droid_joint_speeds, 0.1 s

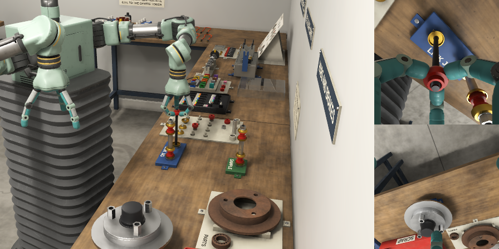R joints 110 70 -84 116 -126 138 120, 382 -369 284, 0 0 -100, 55 84 0, 142, tips 0 -82 147, 71 41 147, -71 41 147. L joints 97 32 -99 103 -116 100 42, 490 131 140, 0 0 -100, 100 4 0, 19, tips 0 17 131, 16 -8 131, -15 -8 131. Torso joints 405. Base. Camera 1246 -1190 776, -43 81 -40, 87 49 3

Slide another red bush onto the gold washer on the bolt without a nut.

[0.00, 0.00, 0.00, 0.00, 0.00, 0.00, 0.00, 0.00, 0.000, 0.000, 0.000, 0.000, 0.000, 0.000, 0.000, 0.000, 0.000, -0.24, -0.01, -0.06, -0.02, -0.16, -0.19, 0.11, 0.97, 0.000, 0.000, 0.000, 0.000, 0.000, 0.000, 0.000, 0.000, 0.000, 0.000, 0.000, 0.000, 0.00]
